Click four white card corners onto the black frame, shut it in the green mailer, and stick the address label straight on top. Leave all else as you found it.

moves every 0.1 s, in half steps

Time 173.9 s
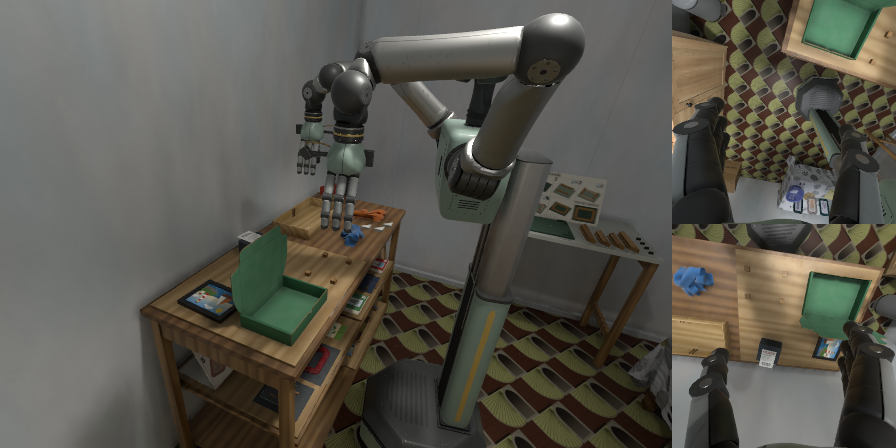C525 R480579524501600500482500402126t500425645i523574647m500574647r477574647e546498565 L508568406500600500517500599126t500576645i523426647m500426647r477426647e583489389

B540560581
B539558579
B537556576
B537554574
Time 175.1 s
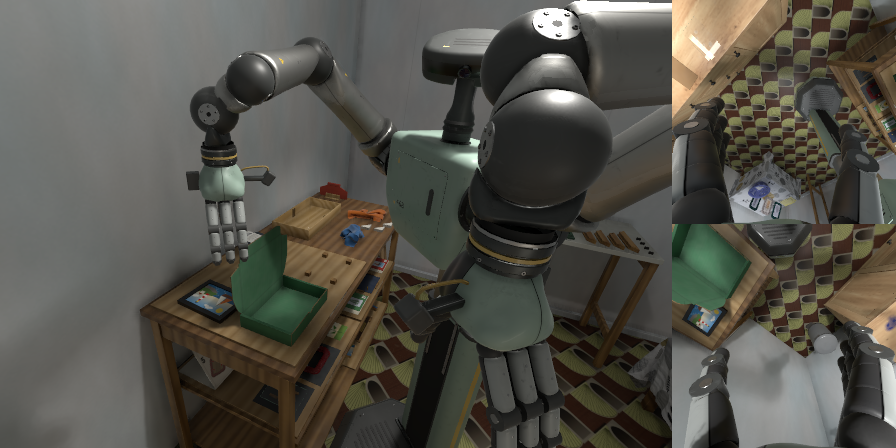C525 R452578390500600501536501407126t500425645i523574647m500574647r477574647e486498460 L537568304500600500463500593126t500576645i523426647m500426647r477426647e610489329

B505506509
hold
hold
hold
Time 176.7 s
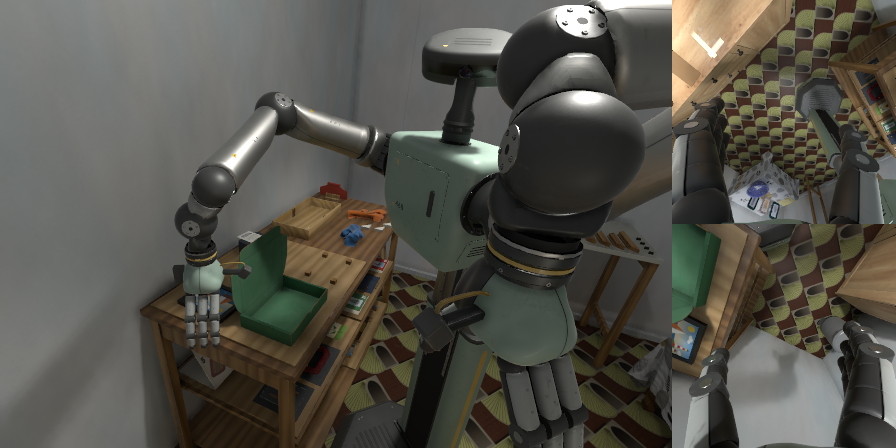C525 R437632392501600500515500401126t500425645i523574647m500574647r477574647e466530456 L538568302500600500462500592126t500576645i523426647m500426647r477426647e611489328

R461624521500520500500
R457618525498518501500e485600492
R447606540499518503500e486600503
R432588559499520503500e489590513
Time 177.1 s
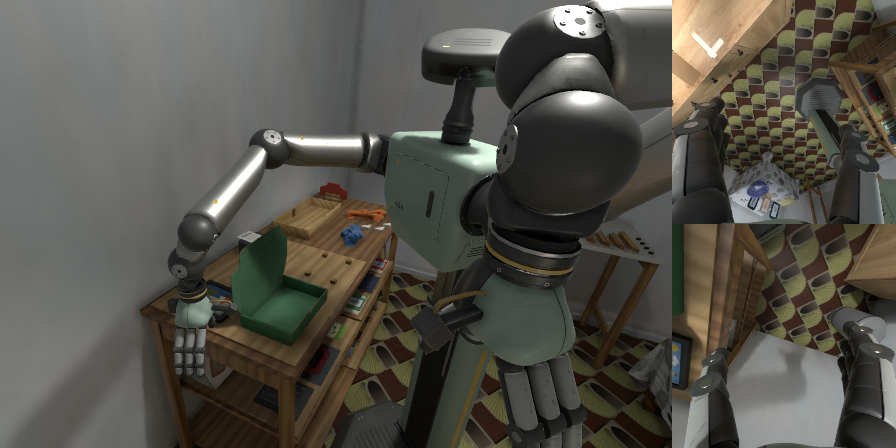C525 R427658397501600501500501400126t500425645i523574647m500574647r477574647e462551455 L538568302500600500462500592126t500576645i523426647m500426647r477426647e611489328

R419554577498520501500e490570524
R413526592498518501500
R419508603501518502500
R429500609501520502500
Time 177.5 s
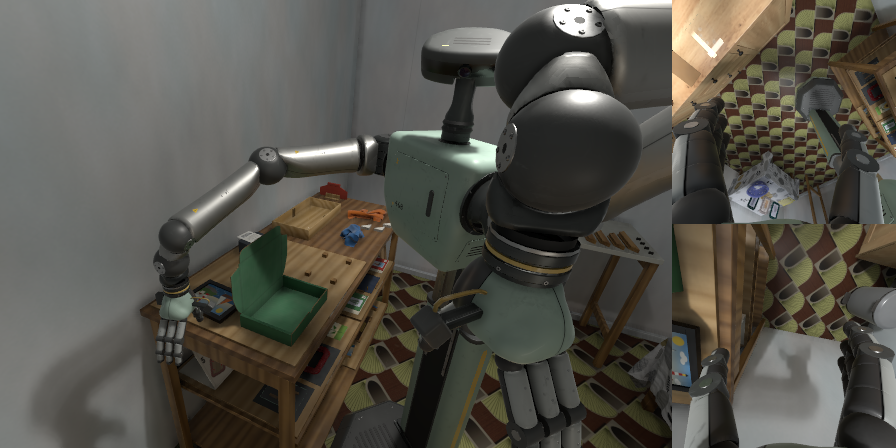C525 R409667416501600500486500401126t500425645i523574647m500574647r477574647e460561462 L538568302500600500462500592126t500576645i523426647m500426647r477426647e611489328

R439496619500520500500
R453496625498518501500
R471498631498520501500
R483498634501520502500
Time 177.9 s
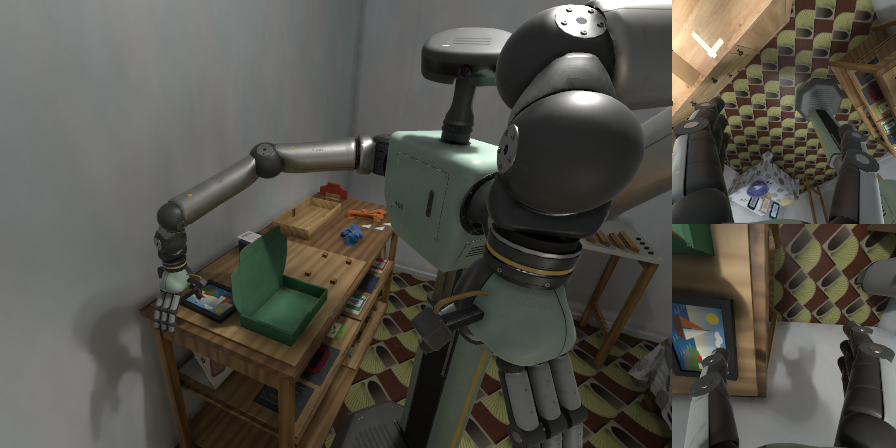C525 R398667442500600500471500404126t500425645i523574647m500574647r477574647e456561479 L538568302500600500462500592126t500576645i523426647m500426647r477426647e611489327

R493498635500520500500
R505498631500518500500
R518502631500518500500
R528510624500516500500
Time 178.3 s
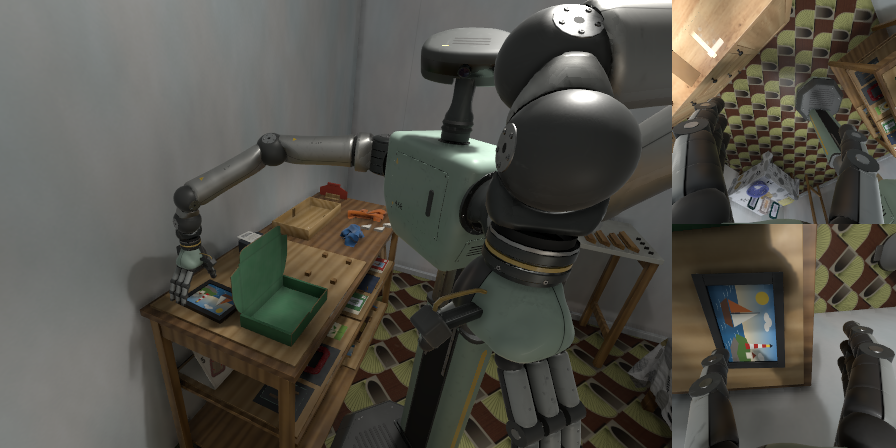C525 R398667471500600500458500409126t500425645i523574647m500574647r477574647e457559503 L538568302500600500462500592126t500576645i523426647m500426647r477426647e611489327

R526524591
R516536555
R508526523
hold
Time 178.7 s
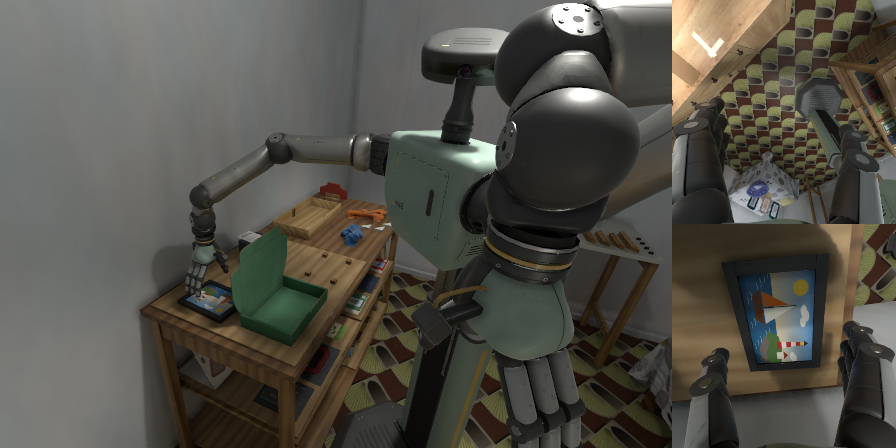C525 R402673485500600500455500411126t500425645i523574647m500574647r477574647e459562513 L538568303500600500462500592126t500576645i523426647m500426647r477426647e611489327

hold
hold
hold
hold
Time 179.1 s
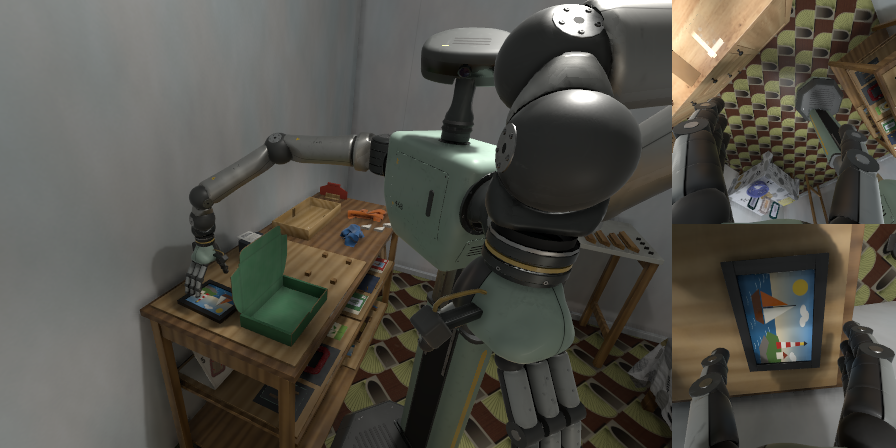C525 R402673484500600500455500411126t500425645i523574647m500574647r477574647e459562513 L538568302500600500462500592126t500576645i523426647m500426647r477426647e611489327

R504498503
hold
hold
hold
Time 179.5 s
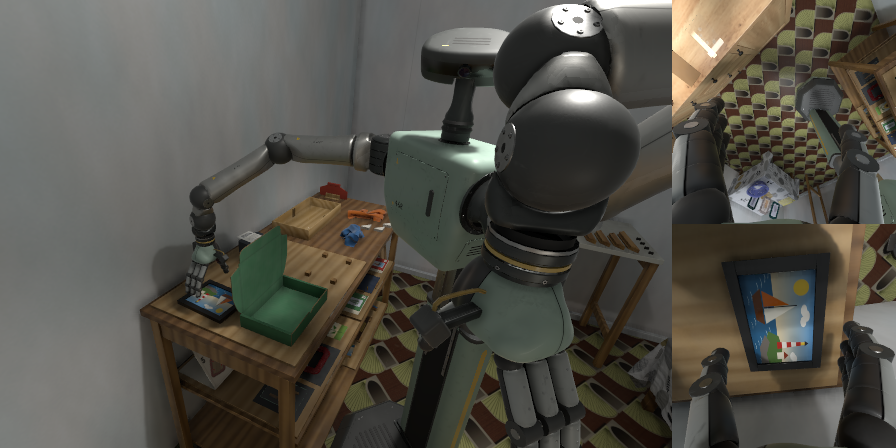C525 R402673485500600500455500411126t500425645i523574647m500574647r477574647e459561514 L538568302500600500462500592126t500576645i523426647m500426647r477426647e611489327

hold
Rt500498499i500502499m500502499r500502499
Rt500492495i500508496m500508496r500508496
R503498501t500482489i500518490m500518490r500518490
Rt500477483i500523486m500523486r500523486
Rt500479483i500522485m500522485r500522485
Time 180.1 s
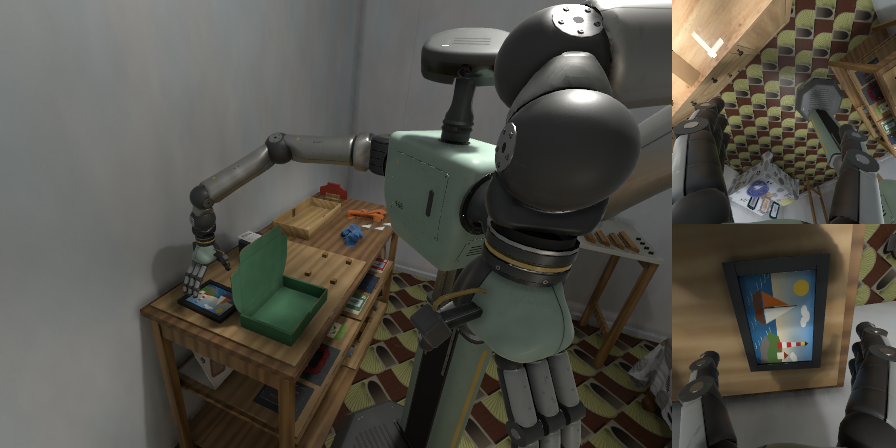C525 R402673485500600500455500411126t500412637i523589639m500589639r477589639e459561514 L538568302500600500462500592126t500576645i523426647m500426647r477426647e611489327

hold
hold
hold
hold
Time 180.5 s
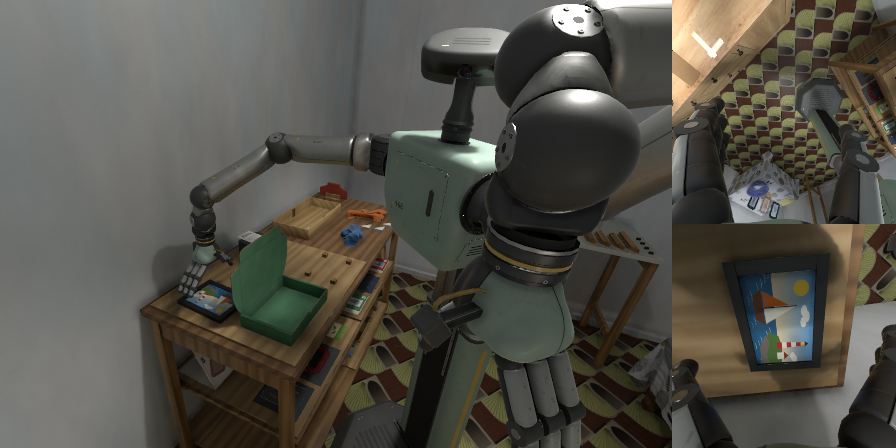C525 R402673485500600500455500411126t500398625i523602629m500602629r477602629e459561514 L538568302500600500462500592126t500576645i523426647m500426647r477426647e611489327

R504512503t500503503i500496502m500496502r500496502
R505526502t500504505i500494504m500494504r500494504
R505540502t500504504
R504546503t500505504i500494503m500494503r500494503
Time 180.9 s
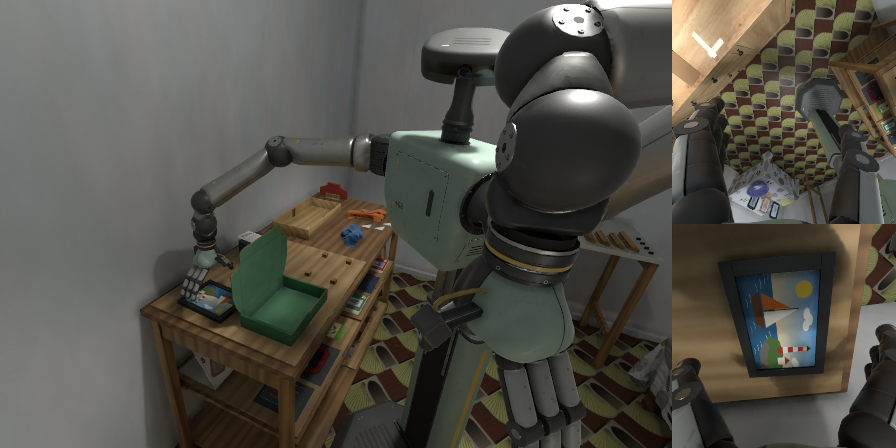C525 R402678485500600500455500411126t500401628i523597632m500597632r477597632e459565512 L538568302500600500462500592126t500576645i523426647m500426647r477426647e611489327

R505552502i500498501m500498501r500498501
R505552502t500506504i500499501m500499501r500499501
R503550501t500501501i500499501m500499501r500499501e498532471
R503548501i500499500m500499500r500499500
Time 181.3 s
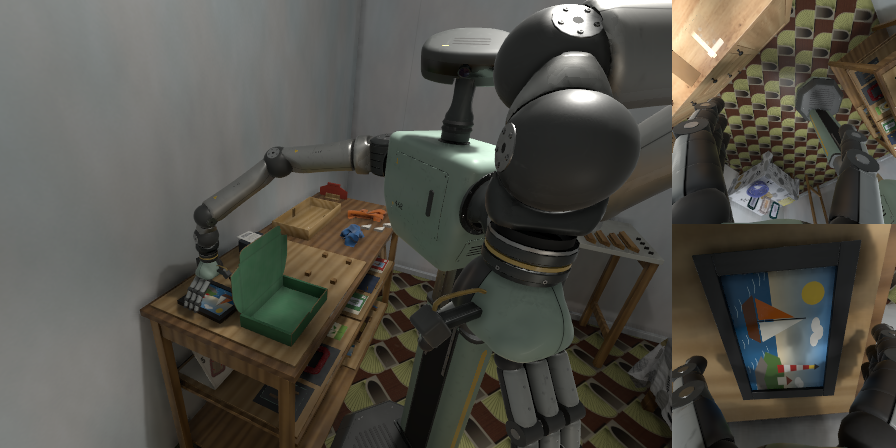C525 R403690485500600500455500411126t500405632i523595633m500595633r477595633e459572508 L538568302500600500462500592126t500576645i523426647m500426647r477426647e611489327

R503538501t500505503i500496502m500496502r500496502
R503530501t500514509i500492505m500492505r500492505
R500514500t500501502i500499501m500499501r500499501
Rt500503503i500497502m500497502r500497502
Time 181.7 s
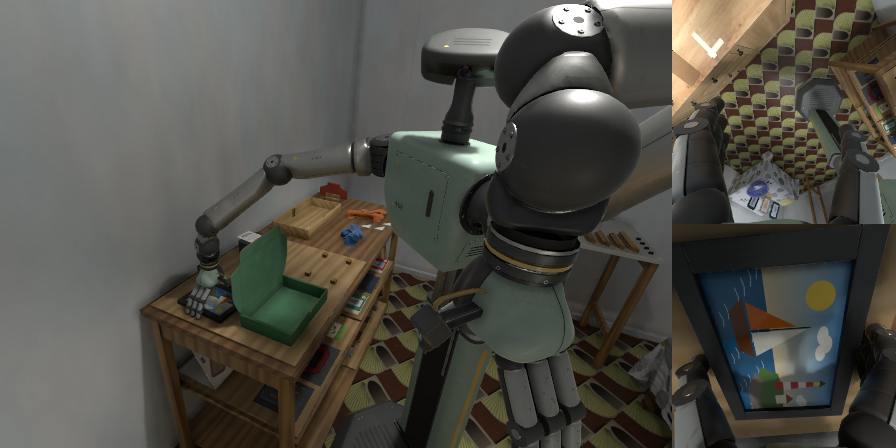C525 R403696485500600500455500411126t500409634i523590636m500590636r477590636e459576505 L538568302500600500462500592126t500576645i523426647m500426647r477426647e611489328

R504504503t500497498i500502498m500502498r500502498
hold
Rt500497498
hold
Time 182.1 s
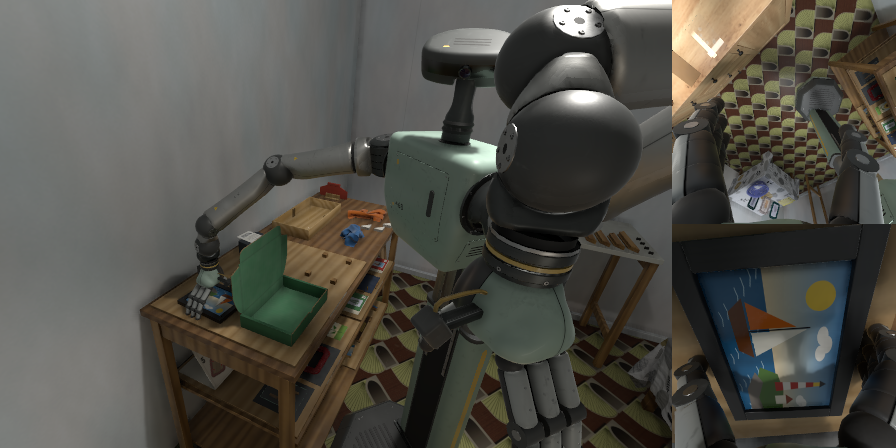C525 R403696485500600500455500411126t500406633i523592634m500592634r477592634e459577504 L538568302500600500462500592126t500576645i523426647m500426647r477426647e611489328

Rm500501499r500501499
R504494503
R504480503t500501500
R502476504t500506505i500497503m500497503r500497503
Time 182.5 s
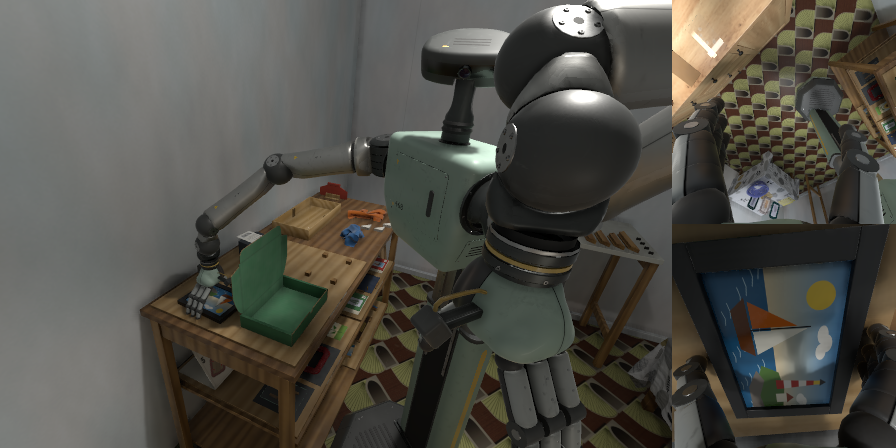C525 R403694485500600500455500411126t500405632i523592635m500591635r477591635e459575506 L538568302500600500462500592126t500576645i523426647m500426647r477426647e611489328

Rt500509507i500493505m500494505r500494505
Rt500512508i500490507m500490507r500490507
Rt500508505i500488508m500488508r500488508
Rt500508505i500496503m500495503r500495503
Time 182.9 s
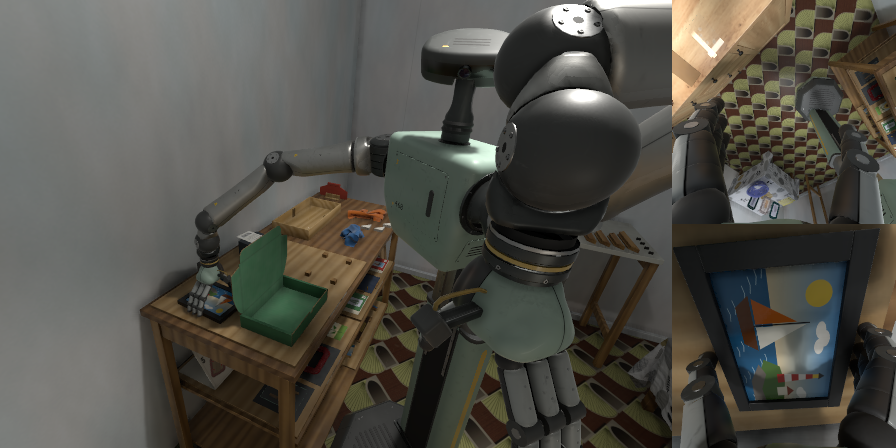C525 R403693485500600500455500411126t500415639i523583641m500583641r477583641e459574507 L538568302500600500462500592126t500576645i523426647m500426647r477426647e611489328

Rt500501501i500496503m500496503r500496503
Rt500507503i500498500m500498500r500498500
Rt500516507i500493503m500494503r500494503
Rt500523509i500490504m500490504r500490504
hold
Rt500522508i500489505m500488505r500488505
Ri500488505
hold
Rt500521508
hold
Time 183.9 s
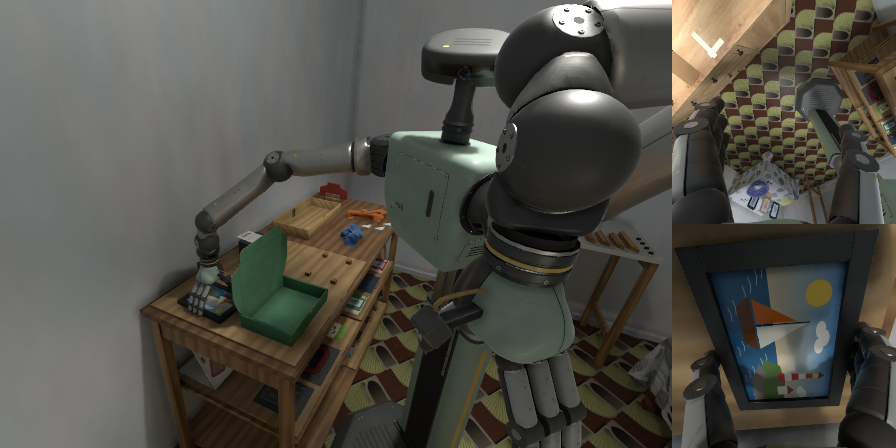C525 R403693485500600500455500411126t500418641i523582642m500582642r477582642e459574506 L538568302500600500462500592126t500576645i523426647m500426647r477426647e611489328

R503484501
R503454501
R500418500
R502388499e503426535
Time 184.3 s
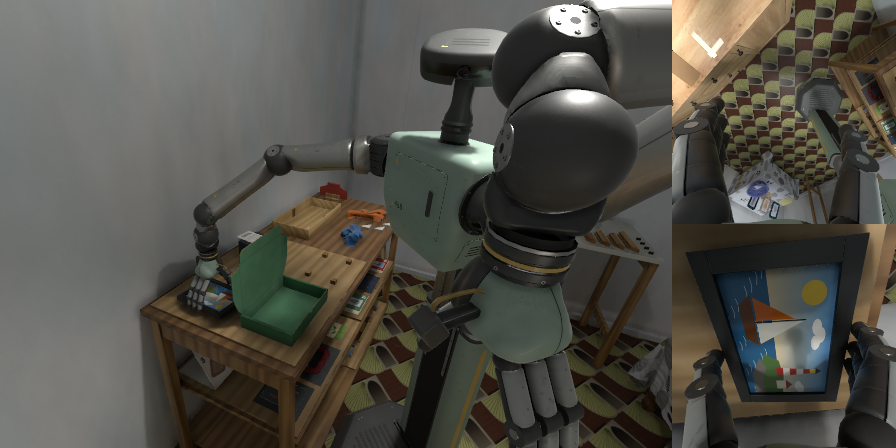C525 R403684485500600500455500411126t500427645i523575645m500576645r477575645e459568511 L538568302500600500462500592126t500576645i523426647m500426647r477426647e611489328

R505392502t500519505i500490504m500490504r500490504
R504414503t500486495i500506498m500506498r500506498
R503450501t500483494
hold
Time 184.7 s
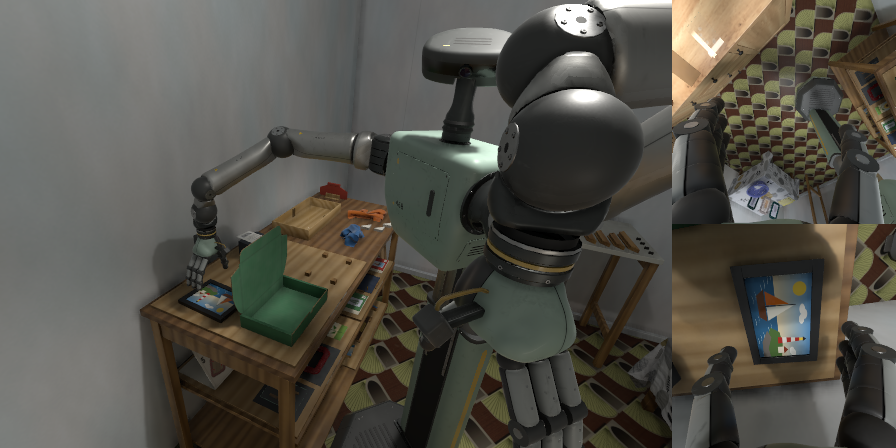C525 R403665485500600500455500411126t500429646i523574646m500574646r477574646e460557517 L539568302500600500462500592126t500576645i523426647m500426647r477426647e611489327

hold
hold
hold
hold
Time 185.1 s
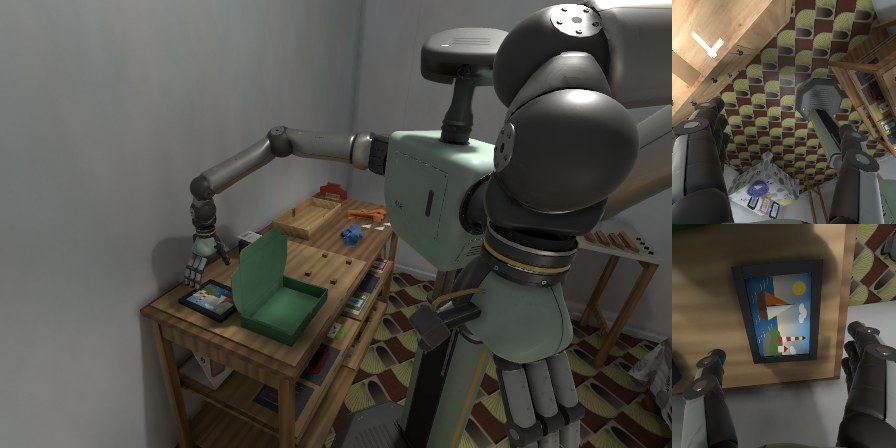C525 R403666485500600500455500411126t500421643i523577644m500577644r477577644e460557517 L538568302500600500462500592126t500576645i523426647m500426647r477426647e611489327

R503508501t500498499i500502499m500502499r500502499
R503520501t500494497i500505497m500505497r500505497
R502532504t500491495i500509495m500509495r500509495
R502540504t500489493i500511493m500511493r500511493
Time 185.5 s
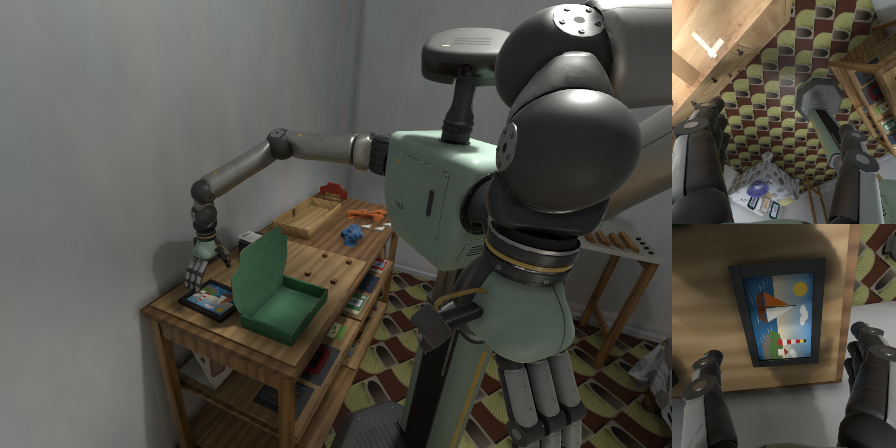C525 R403670485500600500455500411126t500417641i523582642m500582642r477582642e460559516 L538568302500600500462500592126t500576645i523426647m500426647r477426647e611489327

R504542503t500490493i500510493m500510493r500510493
R504540503t500492494
R504540503t500495496i500504497m500504497r500504497
R504540503
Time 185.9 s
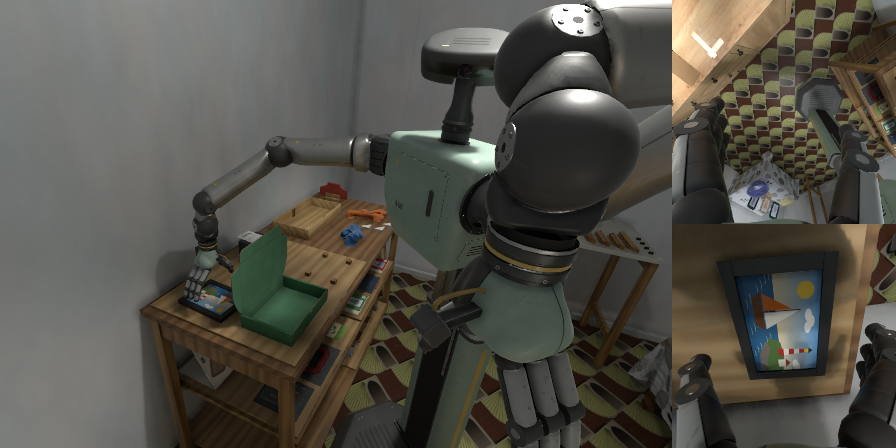C525 R403679486500600500455500411126t500408634i523591635m500591636r477591636e460565513 L538568302500600500462500592126t500576645i523426647m500426647r477426647e611489327

R504542503
R501542502
R501540502
R503538501
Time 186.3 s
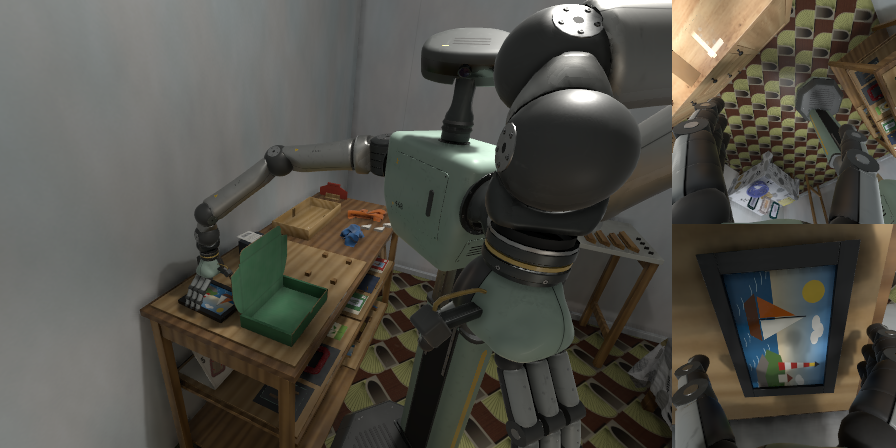C525 R403688486500600500455500411126t500407633i523592635m500592635r477592635e460571510 L538568302500600500462500592126t500576645i523426647m500426647r477426647e611489327

R504532500
R503522501
R502510499
hold
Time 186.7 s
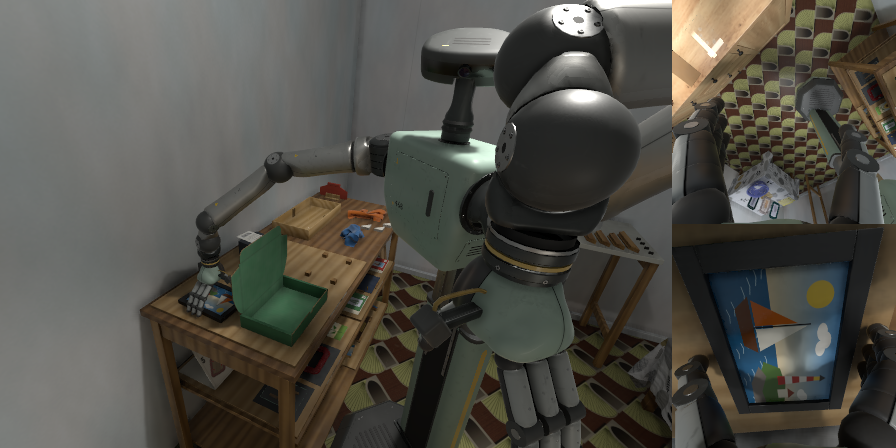C525 R404694486500600500455500411126t500406633i523592635m500592635r477592635e460575507 L538568302500600500462500592126t500576645i523426647m500426647r477426647e611489327

hold
Rt500503502i500498502m500497502r500497502
Rt500506504i500494504m500494504r500494504
Rt500509507i500491507m500490507r500490507
Rt500511508i500489508m500489508r500489508
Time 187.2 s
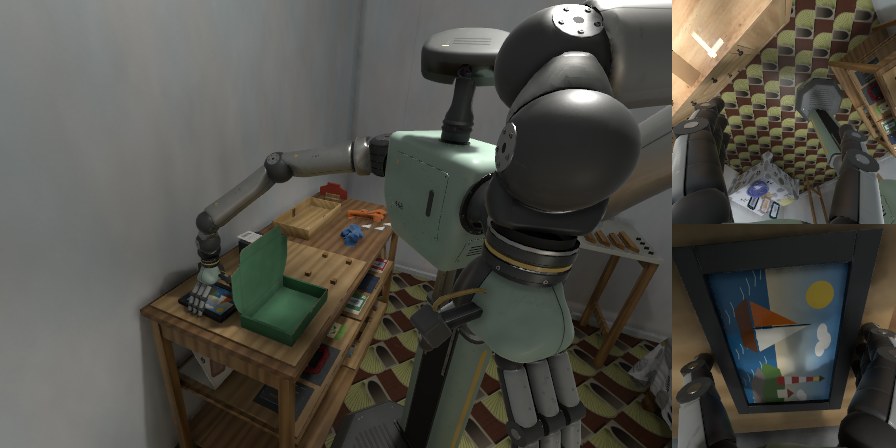C525 R403694486500600500455500411126t500412637i523586640m500585640r477585640e460575507 L538568302500600500462500592126t500576645i523426647m500426647r477426647e611489327

Rt500502501i500498501m500499501r500499501
Rt500510505i500493503m500494503r500494503
Rt500518508i500490504m500490504r500490504
Rt500524509i500486505m500486505r500486505
hold
Rt500524509i500487505m500487505r500487505
Rr500488505
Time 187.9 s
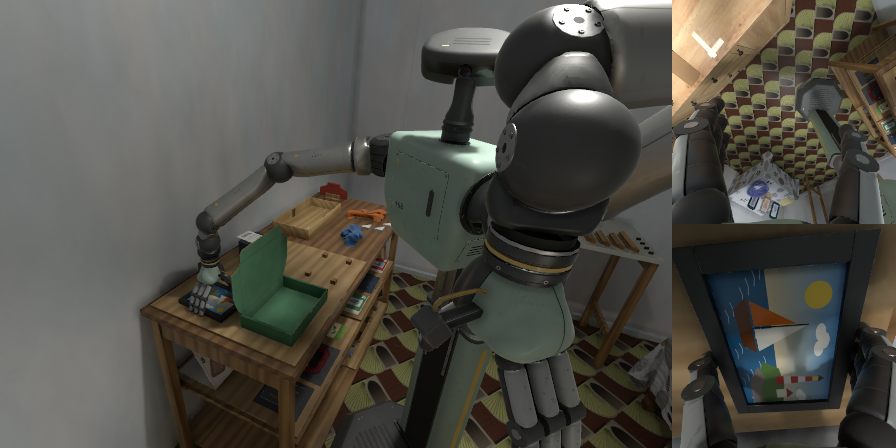C525 R404694486500600500455500411126t500416640i523581642m500581642r477581642e460575507 L538568302500600500462500592126t500576645i523426647m500426647r477426647e611489327

hold
Rm500488505
R501498502
R501492502
R501486502
R503474501
R503462501e497472511
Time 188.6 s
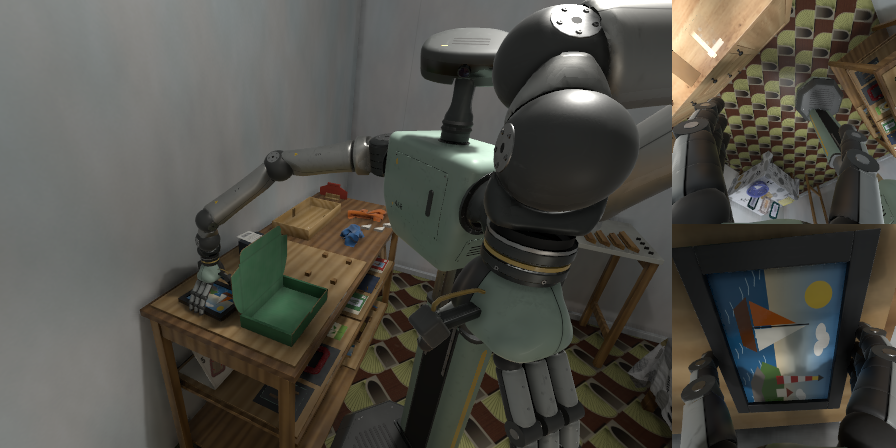C525 R404691486500600500455500411126t500416640i523581642m500581642r477581642e460573509 L538568302500600500462500592126t500576645i523426647m500426647r477426647e611489327

R502450499e498464513
R503448501e498468513
R502466499
hold
